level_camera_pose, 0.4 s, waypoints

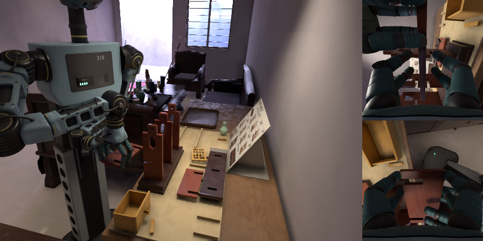R -231 454 696, -7 100 -2, -94 -6 35, 74, tips 19 -45 131, 19 45 131, -19 45 132, -19 -45 132. L -223 466 767, 93 5 -35, -6 100 -3, 35, tips 19 25 131, 19 -26 131, -19 -25 131, -19 25 131. Base. Camera 628, 1 39 92, 100 -3 0
R442614424493600498406494535074t500500500i500500500m500500500r500500500 L444617442593505465494600497035t500500500i500500500m500500500r500500500 B500500500

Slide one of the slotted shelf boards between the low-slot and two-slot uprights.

R442613424493600498406494535058t500518499i500472497m500473497r500527497 L445617442594505465494600497035
